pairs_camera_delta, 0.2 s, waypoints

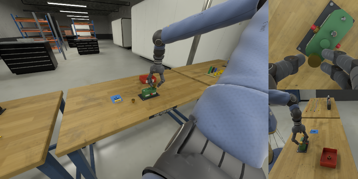R 176 -43 793, 1 85 53, -86 -26 44, 32, tips 0 -28 177, 15 26 178, -15 26 178. Camera 477, 0 -85 -52

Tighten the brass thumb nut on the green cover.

position x=+0 y=-1 z=+2 rotation rx=-0.1 ry=-19.5 rz=-12.2 grip=+1 thumb thumb_x=+0 thumb_y=-1 thumb_z=+0 index index_x=+0 index_y=+0 index_z=+0 middle middle_x=+0 middle_y=+0 middle_z=+0
